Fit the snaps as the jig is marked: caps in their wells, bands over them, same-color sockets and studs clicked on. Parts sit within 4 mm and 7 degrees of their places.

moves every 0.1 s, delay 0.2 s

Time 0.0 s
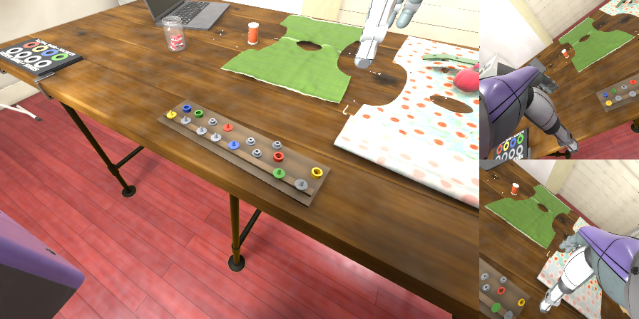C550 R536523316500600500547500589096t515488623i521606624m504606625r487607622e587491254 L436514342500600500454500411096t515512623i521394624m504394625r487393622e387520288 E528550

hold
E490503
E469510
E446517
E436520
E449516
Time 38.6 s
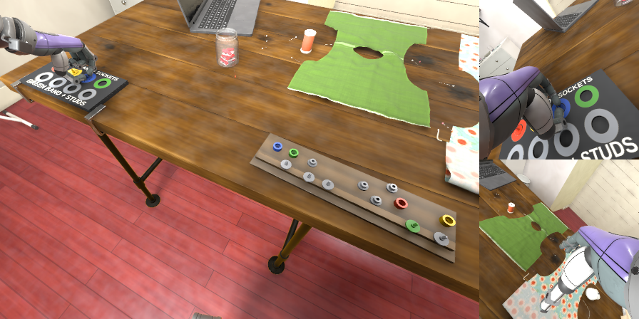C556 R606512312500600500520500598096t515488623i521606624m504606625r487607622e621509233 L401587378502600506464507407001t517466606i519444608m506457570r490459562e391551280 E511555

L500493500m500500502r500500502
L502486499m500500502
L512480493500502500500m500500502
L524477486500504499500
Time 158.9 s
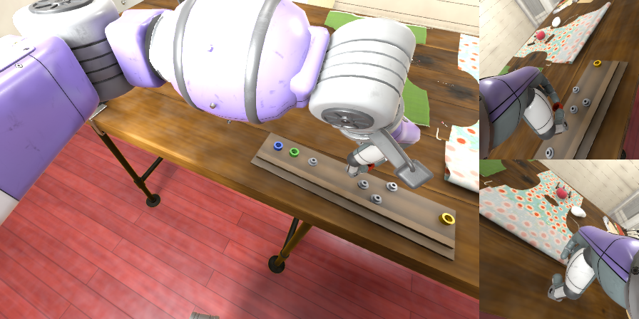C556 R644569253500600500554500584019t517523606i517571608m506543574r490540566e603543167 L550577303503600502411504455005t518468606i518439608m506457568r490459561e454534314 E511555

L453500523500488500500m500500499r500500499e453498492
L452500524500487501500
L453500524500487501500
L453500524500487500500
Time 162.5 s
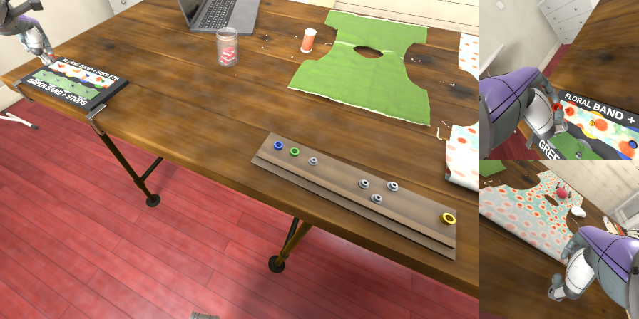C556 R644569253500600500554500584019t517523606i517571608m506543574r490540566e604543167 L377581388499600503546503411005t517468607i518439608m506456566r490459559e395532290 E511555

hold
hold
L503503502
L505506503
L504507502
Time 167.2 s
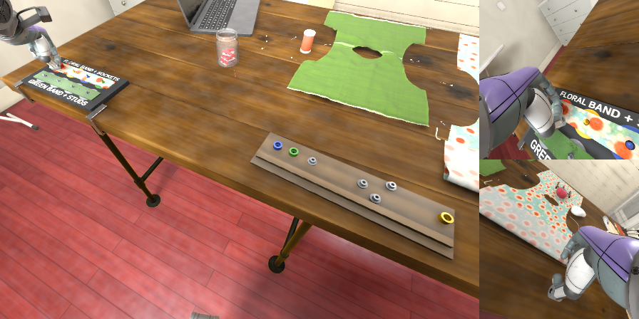C555 R644570253500600500554500584019t517523606i517571608m506543574r490540566e603543167 L378586389499600505546505411000t518460604i520449605m507456567r490459560e395534290 E511555

L503485499t500510501i498486501m500500505r500500504
L515482492500504500500t500509501
L529482485500509500500m500500502
L539488479500511500500t500502500
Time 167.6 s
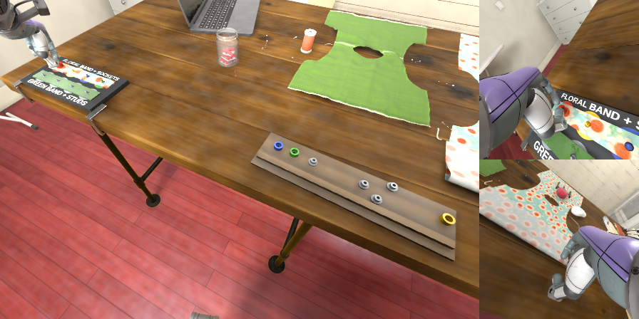C556 R644569253500600500554500584019t517523606i517571608m506543574r490540566e604543166 L379582388498600503545504411005t517467606i518439607m506456573r490460565e395532290 E511555

L546493476499513500500
L548498476499514499500e488495484
L549500476499514499500
L549501475499514499500
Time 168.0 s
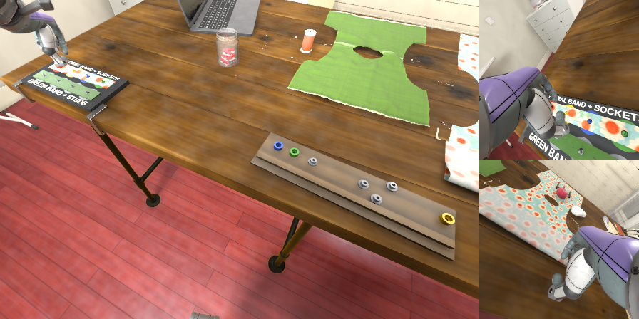C556 R644569253500600500554500584019t517523606i517571608m506543574r490540566e604543167 L394577380498600504531504405011t517472606i517434607m506456574r490459566e388531281 E511555

L549501475500514499500
L549500475500514500500
L549500475499514500500
L549501475499514499500
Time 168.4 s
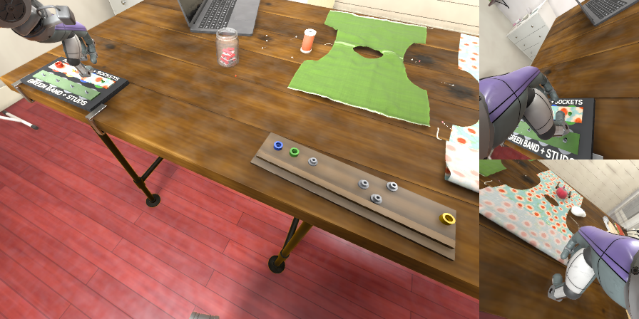C556 R644569253500600500554500584019t517523606i517571608m506543574r490540566e604543167 L413577371499600504513504401011t517472606i517434607m506456574r490459566e384530276 E511555

L548501476499514499500
L548500476499514499500e504497507
L549500475500514500500
L548499476500514500500
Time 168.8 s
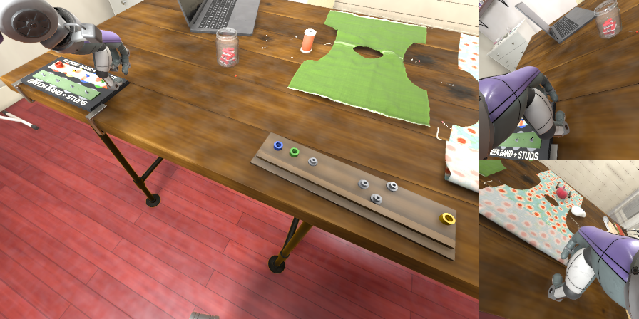C556 R644569253500600500554500584019t517523606i517571608m506543574r490540566e604543167 L437577359500600504490504401011t517472606i517434607m506456574r490459566e384530276 E511555

L548500476499514499500
L549501476499514499500
L548501476500514500500
L549500475500514500500
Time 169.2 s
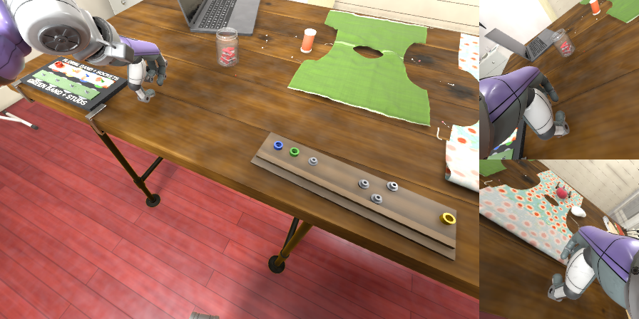C556 R644569252500600500554500584019t517523606i517571608m506543574r490540566e604543167 L458576348501600503469504405011t517472606i517434607m506456574r490459566e387530281 E511555

L548500476500513500500e520499523
L547500476499513500500
L548500476499514499500
L548500476500514499500
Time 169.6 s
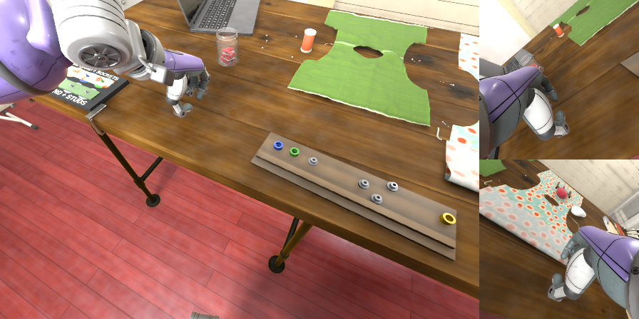C556 R644569253500600500554500584019t517523606i517571608m506543574r490540566e604543167 L479576337501600503450504413011t517472606i517434607m506456574r490459566e395531290 E511555

L548500476500514500500
L547500476500513500500
L549500475500514499500e539500522
L549500476500514499500
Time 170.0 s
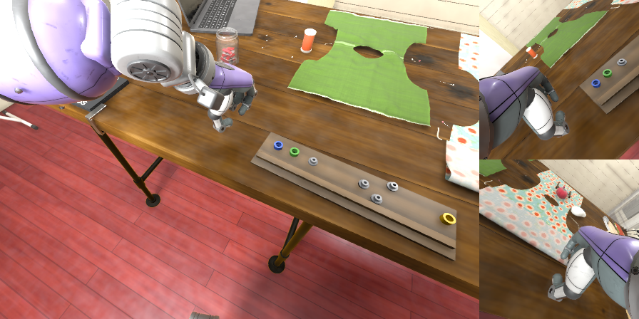C556 R644569253501600500554500584019t517523606i517571608m506543574r490540566e604543167 L500576327502600503433503426011t517472606i517434607m506456574r490459566e407533301 E511555

L548500476500514500500
L548500476500514500500
L548500476500513499500e545500512
L549500475500514499500
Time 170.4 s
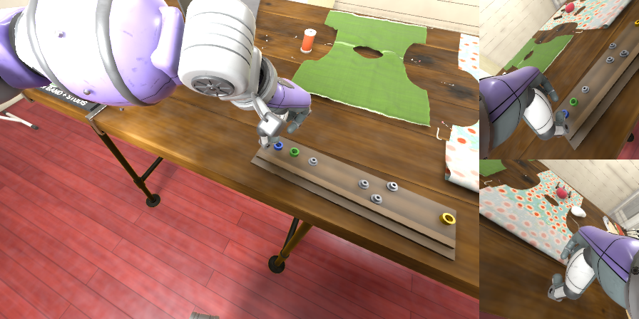C556 R644569253501600500554500584019t517523606i517571608m506543574r490540566e604543167 L522577316502600502419503441011t517472606i517434607m506456574r490459566e426534310 E511555

L548500475500514500500
L548500476499514500500
L548500476500514499500e547499500
L548500476500513499500e546498497
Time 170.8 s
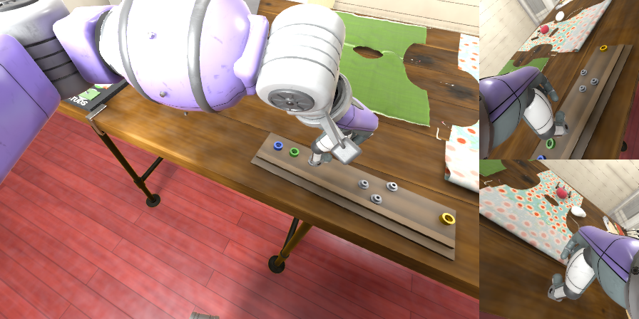C556 R644569253501600500554500584019t517523606i517571608m506543574r490540566e604543167 L543577306502600502409503459011t517472606i517434607m506456574r490459566e446534314 E511555

L548500475500513499500e548499493
L548501475500514499500
L547504476500514499500
L543510479500512500500
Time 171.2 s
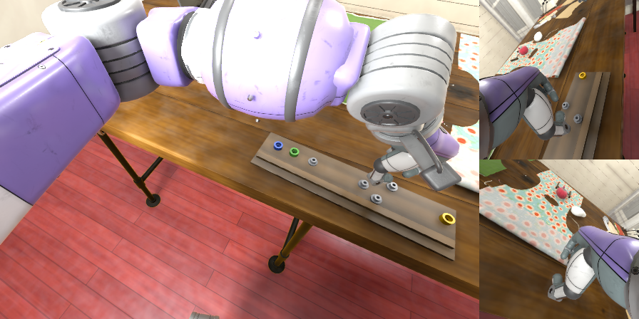C556 R644569253501600500554500584019t517523606i517571608m506543574r490540566e604543167 L564577295503600500402503479011t517472606i517434607m506456574r490459566e467533313 E511555

L536516482500510500500
L523517489500506499500
L509515496500502499500
L501509500
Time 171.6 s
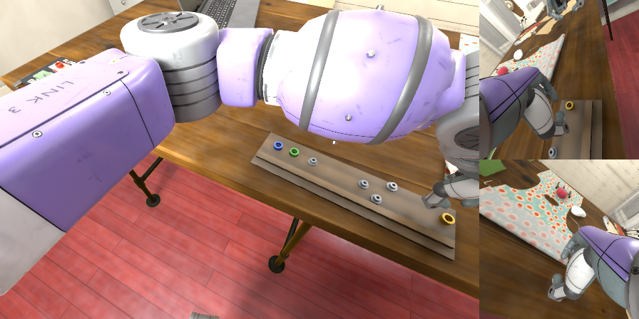C556 R644569253500600500554500584019t517523606i517571608m506543574r490540566e603543167 L583581285502600500400502497011t517472606i517434607m506456574r490459566e485536307 E511555

hold
hold
L500500500
L500501500
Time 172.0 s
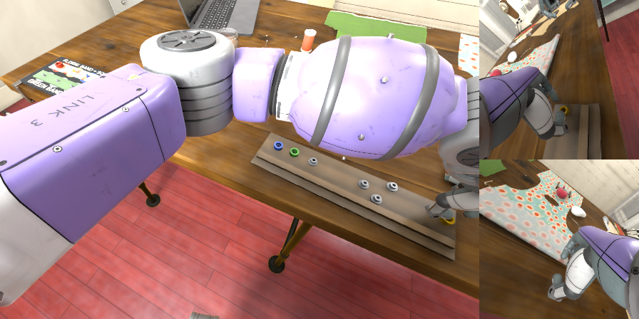C556 R644569253500600500554500584019t517523606i517571608m506543574r490540566e604543167 L585585284503600500400503499011t517472606i517434607m506456574r490459566e487539305 E511555

L499503499500501500500
L497505498501501499500
L498507498
L499508499500500500500e500501500
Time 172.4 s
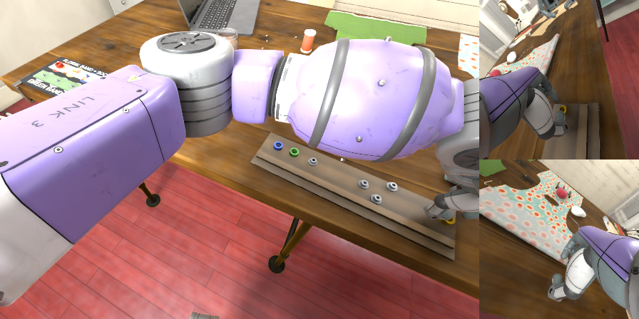C556 R644569253500600500554500584019t517523606i517571608m506543574r490540566e603543167 L585586284503600500400503500011t517472606i517434607m506456574r490459566e487539305 E511555

L500508500
L500505500
L500502500
hold
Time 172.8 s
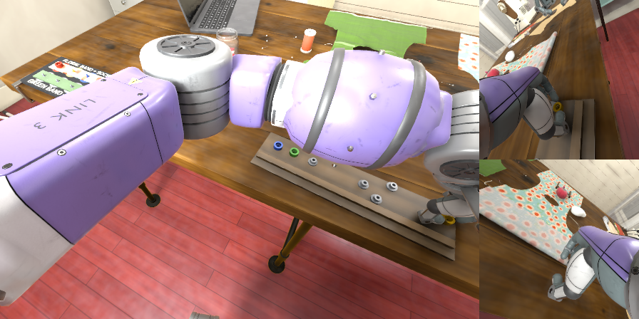C556 R644569253500600500554500584019t517523606i517571608m506543574r490540566e603543167 L584589283504600500400504500011t517472606i517434607m506456574r490459566e486540305 E511555

Lt500498500i500502500
L500501500t500495501i500504501
Li500504501
Li500505500
Li501505500
Lt500502499i500502499
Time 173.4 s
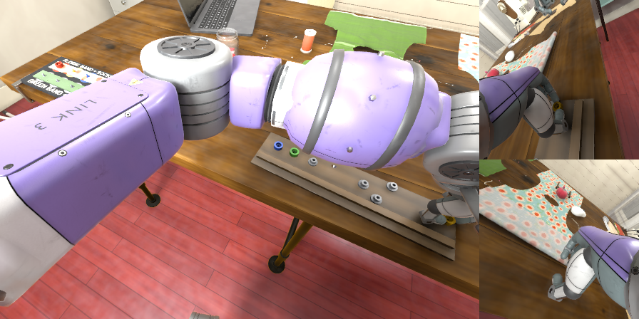C556 R644569253500600500554500584019t517523606i517571608m506543574r490540566e604543167 L584589283504600500400504500006t517468607i518437608m506456574r490459566e486541305 E511555

Lt501500498i501502498m500500497r500500498
L500500500r500500497
L500497500t500497499i500503499m500500497
L500491500m500500497r500500497
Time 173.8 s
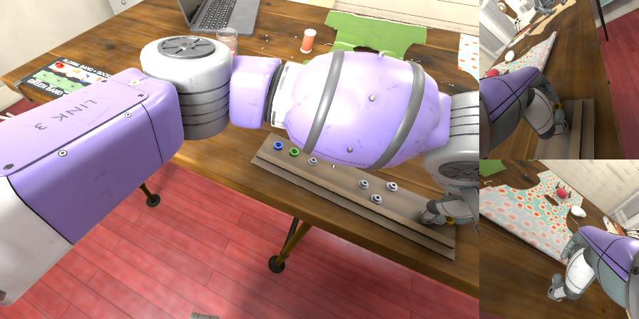C556 R644569253500600500554500584019t517523606i517571608m506543574r490540566e603543167 L584589283504600500400504500006t517469605i518440607m506456573r490459565e486541305 E511555

L498484502t500498500m500500497r500500497
L487478507500498500500m500500497
L475474513500495500500m500500497r500499498
L464479519500492500500e465487515
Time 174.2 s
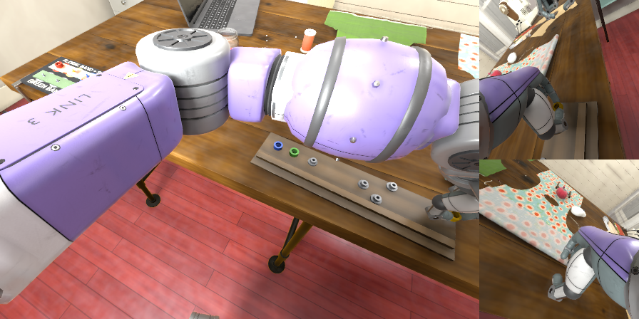C556 R644569253500600500554500584019t517523606i517571608m506543574r490540566e603543167 L584585284504600500400504500005t518467606i518439608m507456569r490459561e486539306 E511555

L456488522500491500500e457491515
L452495524500491501500e452495513
L452499524499490501500e452499509
L452500525499490501500e451501505
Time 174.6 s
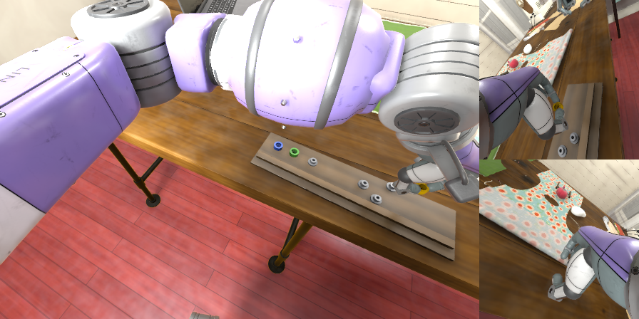C556 R644569253500600500554500584019t517523606i517571608m506543574r490540566e603543167 L567577292504600501401505488005t518467606i518439608m507456567r490458559e471534312 E511555

L453501524500490500500e450499502
L451501525500490500500e450500498
L451500525500490501500e450500495
L452500525500490501500e453499491
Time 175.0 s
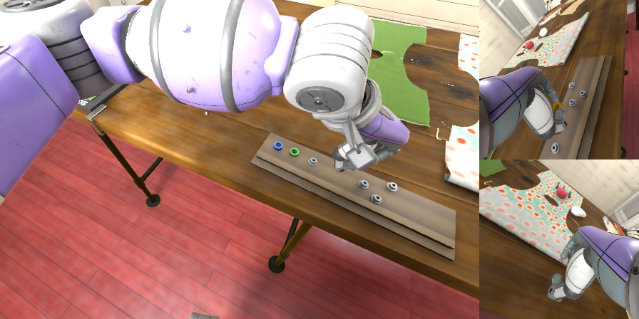C556 R644569253500600500554500584019t517523606i517571608m506543574r490540566e603543167 L545577303504600502404505473005t518467606i518439608m507456567r490458559e450534314 E511555

L453500525500490501500e452499488
L453500525500491501500e453498485
L451501525500490501500e454497482
L452501524499490500500e456497479
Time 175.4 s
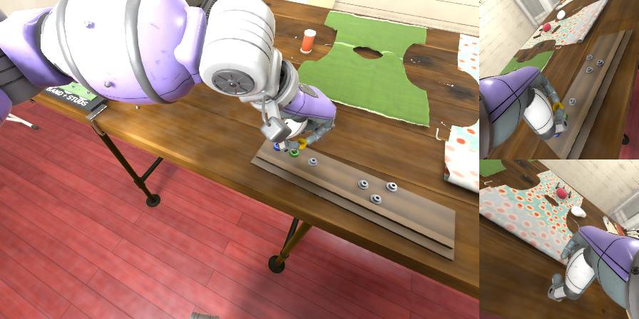C556 R644570253500600500554500584019t517523606i517571608m506543574r490540566e603543167 L524577314504600502409504459005t518467606i518439608m507456567r490458559e428534311 E511555

L452500525499490500500e459497477
L452500525500490501500e463496476
L452500525501490501500e467496475
L451500525500490500500e469497473
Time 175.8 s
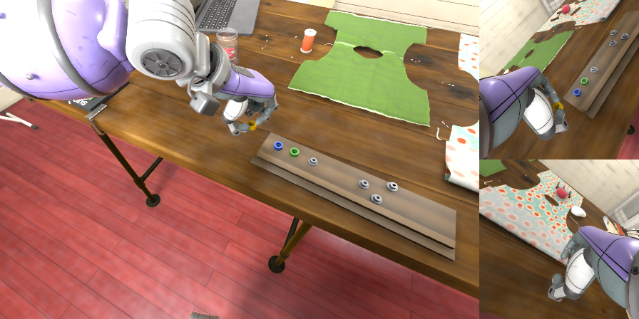C556 R644569252500600500554500584019t517523606i517571608m506543574r490540566e604543167 L503577325503600502416504445005t518467606i518439608m507456567r490458559e409532302 E511555

L453500525500491500500e474497475
L451500526500490500500e475496474
L452500525500490501500
L451500525500490501500
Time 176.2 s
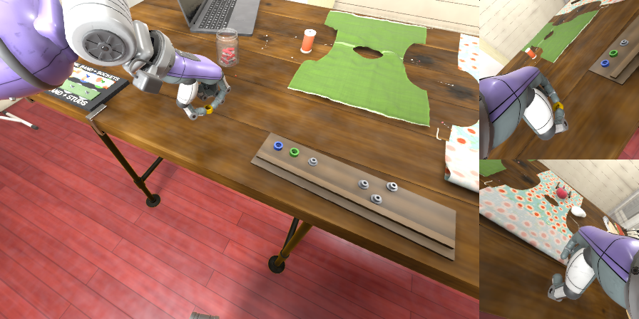C556 R644569253500600500554500584019t517523606i517571608m506543574r490540566e604543167 L485577335503600503424504435005t518467606i518439608m507456567r490458559e395531290 E511555

L452500524500490500500
L451500525500489500500
L452500525500490501500
L451500525500490501500
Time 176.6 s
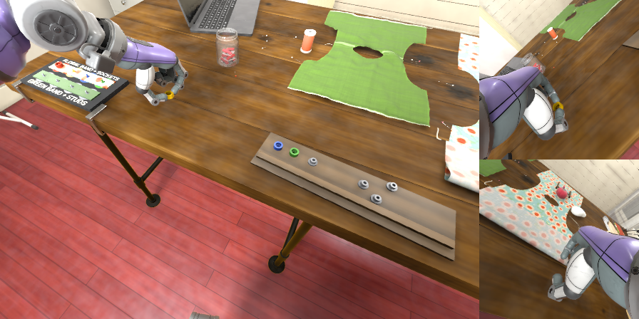C556 R644569253500600500554500584019t517523606i517571608m506543574r490540566e603543167 L463577345502600503435504424005t518467606i518439608m507456567r490458559e387530280 E511555

L451500525500490500500
L452500525501490500500
L452500525501490500500
L452500525500490500500e500497501
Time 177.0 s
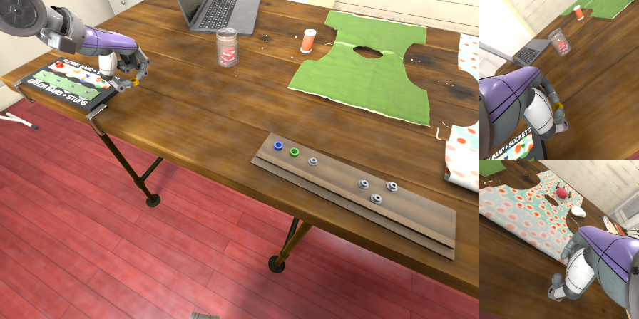C556 R644569253500600500554500584019t517523606i517571608m506543574r490540566e604543167 L440577358502600503448503414005t518467606i518439608m507456567r490458559e384530275 E511555

L453500525500490501500e502497504
L452500525501490501500e503499506
L452500524500490500500
L451501525500490500500
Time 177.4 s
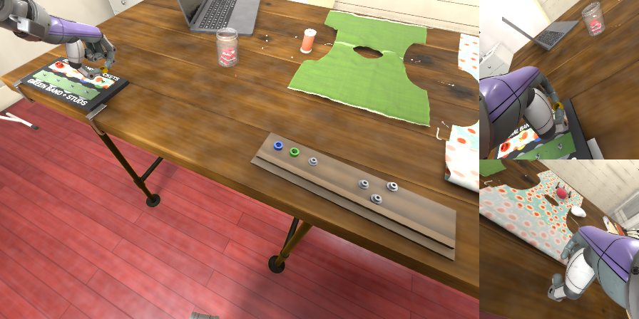C556 R644569253500600500554500584019t517523606i517571608m506543574r490540566e603543167 L421577367501600503460503408005t518467606i518439608m507456567r490458559e383529275 E511555

L453503525500490501500
L458505522501491501500
L465508518501492501500
L477510511
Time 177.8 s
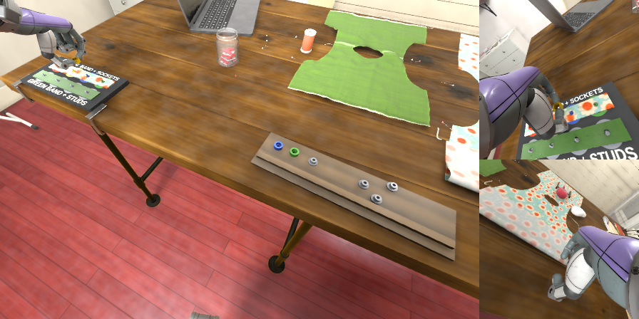C556 R644569253500600500554500584019t517523606i517571608m506543574r490540566e604543167 L398577379501600503476503403005t518467606i518439608m507456567r490458559e387530280 E511555

L489509506500497501500
L496505503
hold
L500501500
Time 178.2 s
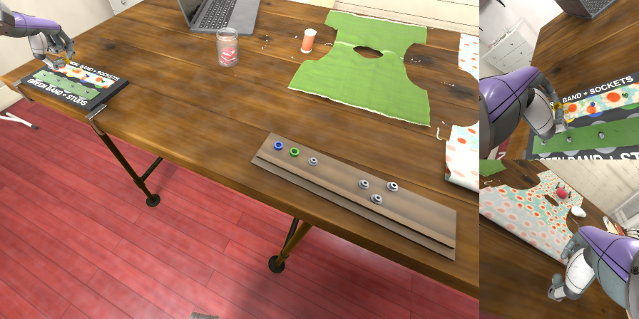C556 R644569253500600500554500584019t517523606i517571608m506543574r490540566e604543167 L389581383501600503482503402005t518467606i518439608m507456567r490458559e390532285 E511555

hold
hold
L502503499
L504506498
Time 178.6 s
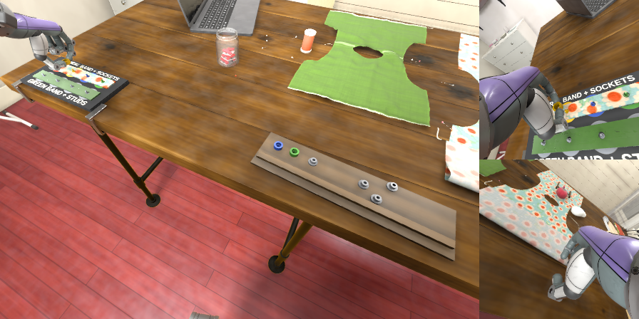C556 R644569253500600500554500584019t517523606i517571608m506543574r490540566e604543167 L389581383500600503482503402005t518467606i518439608m507456567r490458559e391532285 E511555

L503508499
L502507500
L501506500
L500505500
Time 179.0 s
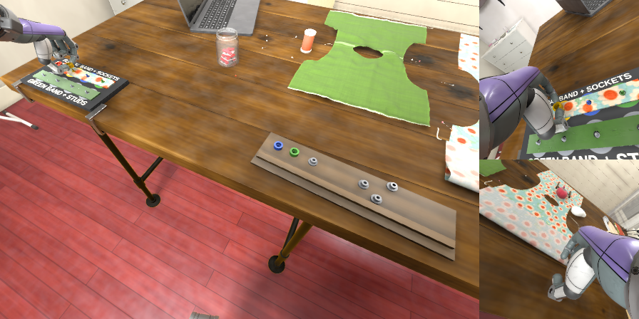C556 R644569253500600500554500584019t517523606i517571608m506543574r490540566e604543167 L390584383500600503483503402005t518467606i518439608m507456567r490458559e390533284 E511555

L500504500
L500503500t499499499
Lt500499500i500501500
Lt500501500i500499500
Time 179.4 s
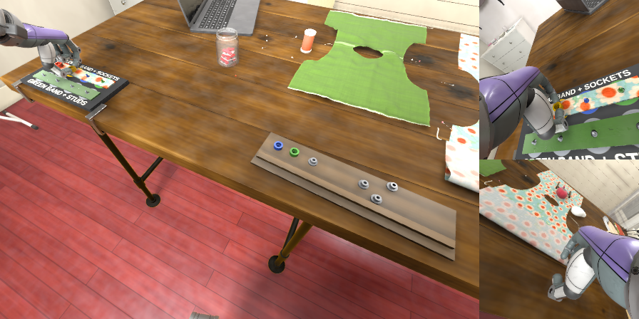C556 R644569253500600500554500584019t517523606i517571608m506543574r490540566e604543167 L390586383500600503482503402005t518467606i518439608m507456567r490458559e390534285 E511555

Lt500502500
Lt500503500i500498499
Li500498499
Li499498500
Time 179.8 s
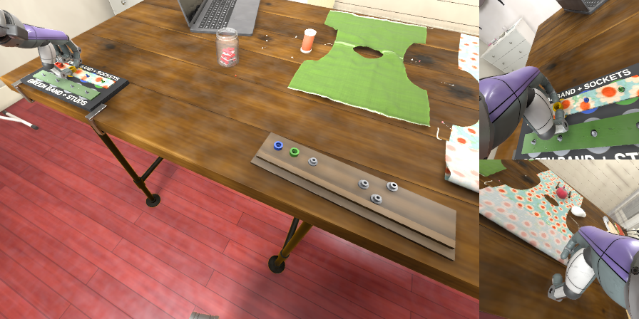C556 R644569253500600500554500584019t517523606i517571608m506543574r490540566e604543167 L390586383500600503482503402006t518469606i518438608m507456567r490458559e390534284 E511555

Lm500500504r500501503
L500499500m500500506r500501505
L499494501i500499500m500500506r500501505
L499490501r500500504
